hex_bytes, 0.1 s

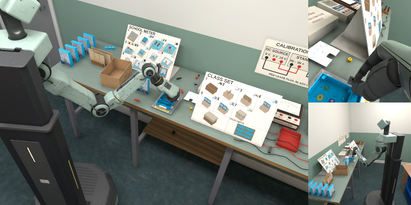R 137 1061 1175, 13 96 23, 89 -1 -46, 0, tips 19 43 148, 21 71 150, 8 54 76, -14 52 67. Base. Camera 1947, 2 68 73, 100 -2 0

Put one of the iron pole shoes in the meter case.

84771882B7F57FF825FEA800800800800800800800800800800800800800800800
